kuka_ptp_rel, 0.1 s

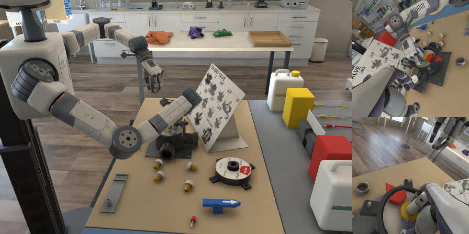R joints 51 20 -47 75 85 -91 -53, 527 -55 901, -21 -2 -98, -13 99 1, 24, tips 17 20 107, 17 73 108, 7 45 62, -10 43 56, -22 42 51. L joints 99 59 -103 120 87 -46 8, 480 142 1022, 0 0 -100, -57 82 0, 35, tips 15 -22 124, 23 -71 125, 7 -72 125, -10 -40 66, -21 -40 59. Torso joints 727. Base. Camera 358 -1137 1552, 16 87 -47, 98 -19 -2

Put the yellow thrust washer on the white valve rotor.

R: PTP_REL {A1 0.00, A2 0.01, A3 0.00, A4 -0.08, A5 0.01, A6 0.01, A7 -0.09}
R: GRIP(8.2)
